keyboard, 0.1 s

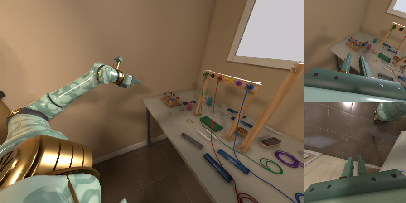R 620 325 -311, 1 100 -1, -78 1 63, 15. L -92 197 576, 55 42 72, 79 1 -61, 24. Base. Head 48 30. Camera 544, 0 50 87, 100 0 0

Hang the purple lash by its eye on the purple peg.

B 6 0 0.8
